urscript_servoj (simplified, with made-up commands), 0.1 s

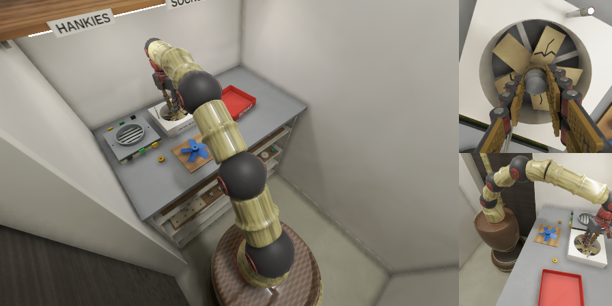R joints 10 42 12 49 0 76 -128, 792 -135 885, 0 0 -100, -88 -47 0, 27. Torso joints 29. Base. Camera 37 141 1512, 45 -39 -80, -65 -76 0
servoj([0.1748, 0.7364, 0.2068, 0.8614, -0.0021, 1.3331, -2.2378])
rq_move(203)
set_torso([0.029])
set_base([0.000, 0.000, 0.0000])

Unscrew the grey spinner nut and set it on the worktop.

servoj([0.1751, 0.7225, 0.2136, 0.8745, 0.0017, 1.3163, -2.4134])
rq_move(218)
set_base([0.000, 0.000, -0.0001])
